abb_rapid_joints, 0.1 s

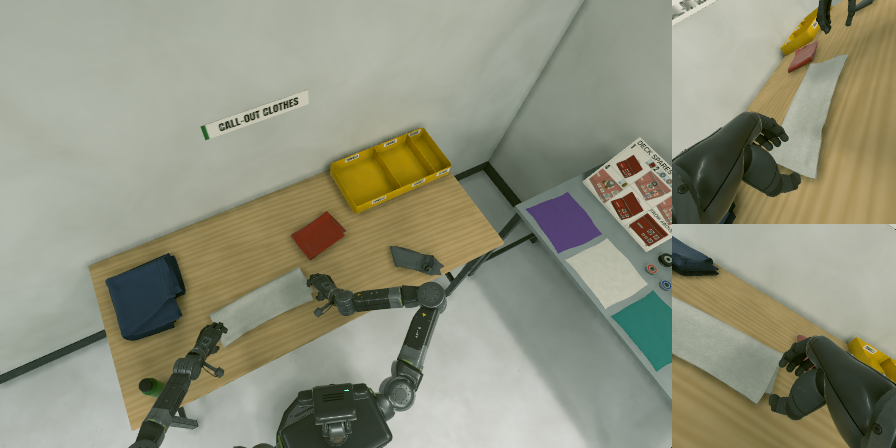R joints 103 54 -115 120 32 -47 93, 515 -161 107, 21 21 -96, 97 7 23, 44, tips 14 18 124, 21 76 125, 4 76 125, -13 77 122, -27 79 109. L joints 117 63 -135 108 107 -14 -17, 499 240 90, 16 -16 -97, -70 68 -23, 50, tips 15 -14 124, 21 -79 125, 4 -80 125, -12 -80 122, -28 -82 109. Torso joints 260. Base. Camera 9 60 1736, 40 -24 -88, -44 -90 4
T_ROB_R: MoveAbsJ [103.4,53.8,-115.5,119.7,32.4,-47.4,93.1], vmax, fine, tool0;
T_ROB_R: g_MoveTo 43.6;
T_ROB_R: Set_thumb [14.4,17.6,124.0];
T_ROB_R: Set_index [21.4,75.9,125.2];
T_ROB_R: Set_middle [4.1,76.4,125.3];
T_ROB_R: Set_ring [-12.9,76.8,122.0];
T_ROB_R: Set_little [-27.0,78.7,109.3];
T_ROB_L: MoveAbsJ [117.4,63.5,-135.4,107.7,107.3,-14.5,-16.8], vmax, fine, tool0;
T_ROB_L: g_MoveTo 50.5;
T_ROB_L: Set_thumb [15.1,-14.0,124.4];
T_ROB_L: Set_index [21.3,-79.4,125.3];
T_ROB_L: Set_middle [3.8,-79.6,125.5];
T_ROB_L: Set_ring [-12.4,-79.9,122.0];
T_ROB_L: Set_little [-27.6,-82.0,109.3];
Set_torso [260.3];
Set_base [0.0,0.0,0.0];

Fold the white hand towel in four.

T_ROB_R: MoveAbsJ [105.7,54.3,-116.1,118.8,37.5,-46.2,90.0], vmax, fine, tool0;
T_ROB_R: g_MoveTo 43.8;
T_ROB_R: Set_thumb [14.5,17.3,124.0];
T_ROB_R: Set_index [21.3,76.0,125.2];
T_ROB_R: Set_middle [4.2,75.6,125.2];
T_ROB_R: Set_ring [-12.9,76.1,122.0];
T_ROB_R: Set_little [-27.1,78.1,109.3];
T_ROB_L: MoveAbsJ [108.3,64.5,-122.2,101.9,120.8,-25.4,-37.3], vmax, fine, tool0;
T_ROB_L: g_MoveTo 52.0;
T_ROB_L: Set_thumb [15.1,-13.0,124.4];
T_ROB_L: Set_index [21.3,-80.4,125.3];
T_ROB_L: Set_middle [3.8,-79.7,125.5];
T_ROB_L: Set_ring [-12.5,-80.9,122.0];
T_ROB_L: Set_little [-27.6,-83.0,109.3];
Set_base [0.0,-0.1,0.0];
